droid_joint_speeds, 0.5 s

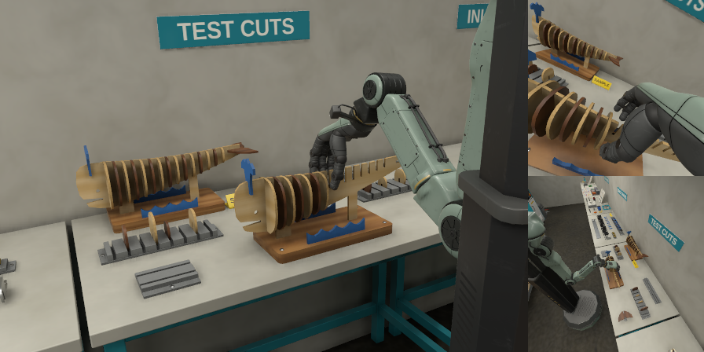R joints -20 0 131 10 -90 7, 483 217 956, -3 21 -98, 94 35 5, 70, tips 21 12 149, 28 108 150, 5 93 149, -16 96 146. Torso joints 669. Base. Camera -574 341 1307, 95 2 -31, 1 -100 -5

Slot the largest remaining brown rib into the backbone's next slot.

[0.42, 0.37, -0.13, 0.22, -0.29, -0.29, 0.21, -0.001, -0.010, 0.000, -0.002, 0.006, -0.001, 0.000, 0.020, 0.001, 0.000, 0.017, 0.000, 0.000, 0.000, 0.000, 0.000]
